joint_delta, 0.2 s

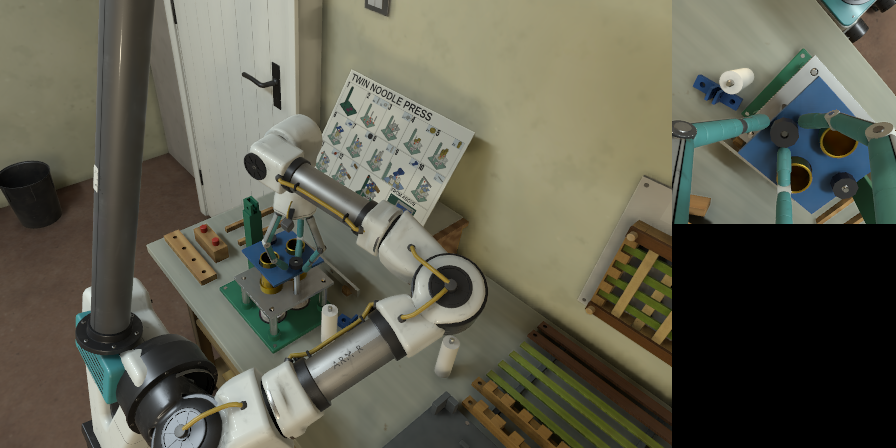R joints 127 19 -74 119 119 -99 1, 454 62 200, 0 0 -100, -24 97 0, 35, tips 0 -24 199, 21 12 199, -21 12 199. Torso joints 152. Base. Camera 21 -544 929, 51 57 -64, 77 -64 4

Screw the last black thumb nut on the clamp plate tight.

R485495515501491484173500t500500500i500500500m500500500 B500500500
